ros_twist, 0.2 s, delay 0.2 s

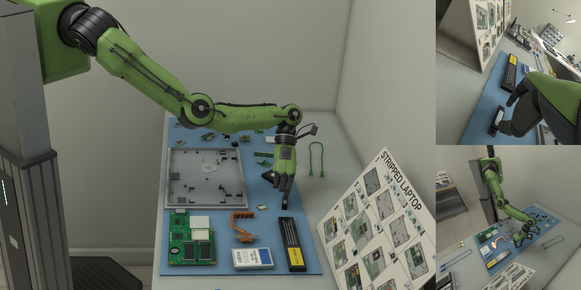R 387 -611 49, -3 -1 -100, -81 -58 3, 17, tips 15 24 124, 15 70 125, 6 44 74, -10 40 67. Base. Camera -769 -1373 978, 65 58 -49, 68 -73 4

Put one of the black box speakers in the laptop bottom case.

twist: {linear: {x: 0.000, y: 0.002, z: -0.022}, angular: {x: 0.02, y: -0.01, z: 0.00}}
gripper: {position: 0.017}
thumb: {thumb_x: 0.000, thumb_y: 0.000, thumb_z: 0.000}
index: {index_x: 0.000, index_y: 0.000, index_z: 0.000}
middle: {middle_x: 0.000, middle_y: 0.000, middle_z: 0.000}
ring: {ring_x: 0.000, ring_y: 0.000, ring_z: 0.000}
cmd_vel: {linear: {x: 0.000, y: 0.000}, angular: {z: 0.00}}
